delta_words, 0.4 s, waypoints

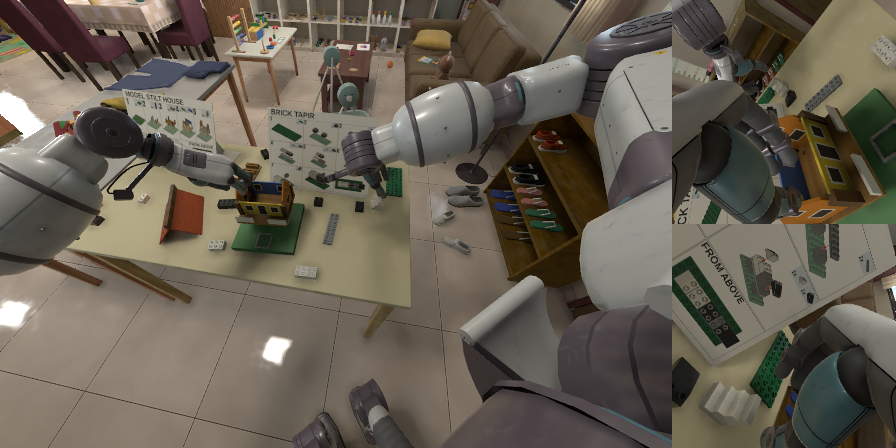R 154 537 536, 47 88 -5, 9 0 100, 55, tips 22 20 153, 33 96 155, 9 95 155. L -279 438 432, 0 90 44, -100 1 -1, 24, tips 21 -36 153, 34 -80 154, 9 -80 155. Base. Head -30 55. Camera 650, 0 82 57, 100 0 0

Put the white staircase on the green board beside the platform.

R left 2 down 28 away 1 tipaway 0 close 6t500503500i500497499m500498499 L left 146 down 30 away 5 tipaway 2 ccw 8 tipleft 1 open 1t500500500i500500500m500500500 B500500500
